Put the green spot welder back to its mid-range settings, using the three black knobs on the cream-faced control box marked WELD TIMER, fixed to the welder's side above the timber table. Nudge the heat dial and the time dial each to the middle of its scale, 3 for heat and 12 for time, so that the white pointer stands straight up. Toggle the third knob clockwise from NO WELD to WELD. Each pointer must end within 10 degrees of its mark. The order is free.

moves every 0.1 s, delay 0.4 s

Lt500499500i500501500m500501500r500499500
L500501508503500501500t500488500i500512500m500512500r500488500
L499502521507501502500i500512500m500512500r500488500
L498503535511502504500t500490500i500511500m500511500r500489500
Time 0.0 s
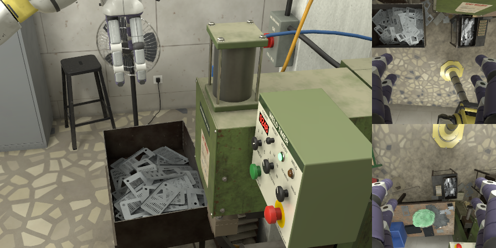C534 R416622336500600500478500598202t529383735i529616735m471616735r471384735e332581265 L453628527500600500522500402201t529617735i529383735m471383734r471617734e363602477

L498503545515503505500t500494500i500511500m500511500r500489500
L500504549518503506500t500495500i500511500m500511500r500489500
L500502550519503506500t500494500i500511500m500511500r500489500
L501502551520502506500t500493500i500511500m500511500r500489500
L501501551520502506500t500492500i500511500m500511500r500489500
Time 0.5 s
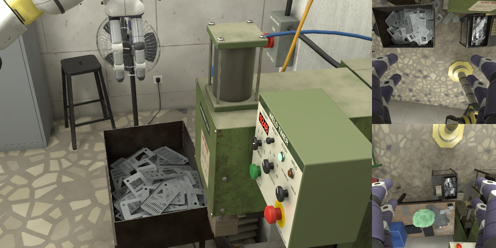C534 R416622336500600500478500598202t529383735i529616735m471616735r471384735e332581265 L453629539496599512519513403180t529604735i529397735m471397735r471603735e366604479

L502500550521503506500t500492500i500511500m500511500r500489500
L503499550521503506500t500492500i500511500m500511500r500489500e510506484
L504498548520503507500t500491500i500511500m500511500r500489500
L504499549521503507500t500491500i500511500m500511500r500488500
L506500546521503506500t500491500i500512500m500512500r500488500
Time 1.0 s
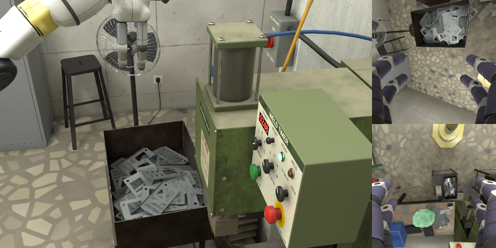C534 R416622336500600500478500598202t529383735i529616735m471616735r471384735e332581265 L452630568487589544511545412151t529592735i529415735m471415735r471585735e373611480

L506497543521503506500t500490500i500512500m500512500r500488500
L507496539520503507500t500490500i500512500m500512500r500488500
L507496539520503507500t500490500i500512500m500512500r500488500
L508496537521503507500t500489500i500512500m500512500r500488500
L508496533521504507500t500489500i500512500m500512500r500488500e516519479
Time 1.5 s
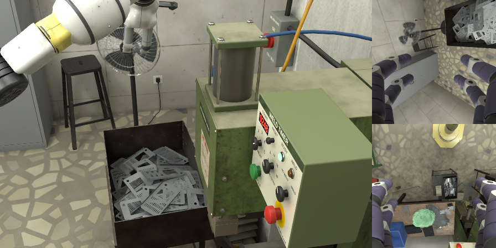C534 R416622336500600500478500598202t529383735i529616735m471616735r471384735e332581266 L454628598479564574499575434116t529576735i529435735m471435735r471565735e381620476

L509497528520504508500t500488500i500512500m500512500r500488500e516522479
L508498524520504508500t500488500i500513500m500513500r500488500e519526478
L508500521519504507500t500488500i500513500m500513500r500487500
L507501517519504508500t500487500i500511500m500511500r500489500
L506501511520503508500t500487500i500506500m500506500r500494500
